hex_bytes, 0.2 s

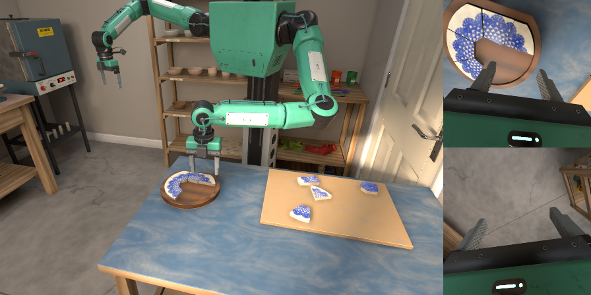R -550 371 1335, 0 100 0, 83 0 -56, 110. L -61 522 786, 0 100 0, 99 0 -13, 71. Base. Camera 611, 0 48 88, 100 1 0

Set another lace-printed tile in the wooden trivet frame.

8008008008008008000007F6AB27FF7F17FE7E559B800800800
